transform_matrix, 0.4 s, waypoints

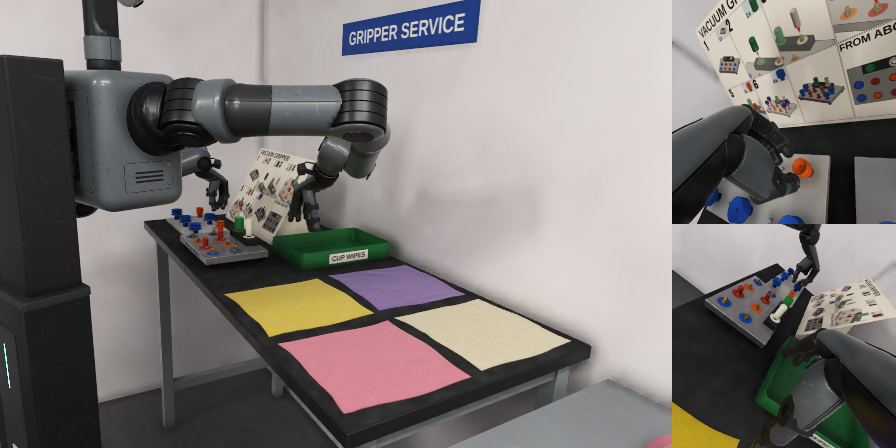R 488 -136 147, -1 1 -100, 34 94 1, 96, tips 17 -13 122, 29 106 123, 6 107 125, -18 107 121. L 584 333 104, -1 0 -100, -96 -29 1, 20, tips 17 -29 124, 25 -65 125, 6 -65 125, -13 -40 67. Base. Camera -471 -973 452, 77 59 -24, 62 -79 4
right matrix: -0.939 0.343 -0.006 0.488 0.343 0.939 0.010 -0.136 0.009 0.007 -1.000 0.147; gripper: 0.096; thumb: 0.017 -0.013 0.122; index: 0.029 0.106 0.123; middle: 0.006 0.107 0.125; ring: -0.018 0.107 0.121
left matrix: 0.287 -0.958 -0.008 0.584 -0.958 -0.287 0.000 0.333 -0.002 0.007 -1.000 0.104; gripper: 0.020; thumb: 0.017 -0.029 0.124; index: 0.025 -0.065 0.125; middle: 0.006 -0.065 0.125; ring: -0.013 -0.040 0.067
base: 0.000 0.000 0.000

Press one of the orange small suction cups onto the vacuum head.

right matrix: -0.939 0.343 -0.007 0.488 0.343 0.939 0.010 -0.136 0.010 0.007 -1.000 0.148
left matrix: 0.263 -0.965 -0.001 0.599 -0.965 -0.263 0.000 0.339 0.000 0.001 -1.000 0.087; thumb: 0.017 -0.028 0.124; index: 0.025 -0.065 0.124; middle: 0.006 -0.066 0.124; ring: -0.013 -0.040 0.066
